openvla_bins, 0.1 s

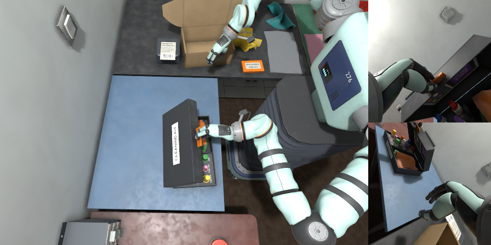R 139 -274 885, -9 43 90, -81 49 -31, 29, tips 13 19 105, 17 60 105, 4 60 105. L 56 48 696, -60 34 72, 80 19 57, 2, tips 13 -32 104, 17 -46 105, 3 -47 105. Base. Camera 870, 2 -39 -92

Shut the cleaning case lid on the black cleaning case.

128 128 128 128 128 128 90 128 128 128 128 128 128 128 128 128 131 129 131 128 125 130 2 128 128 128 128 128 128 128 128 128 128 128 128
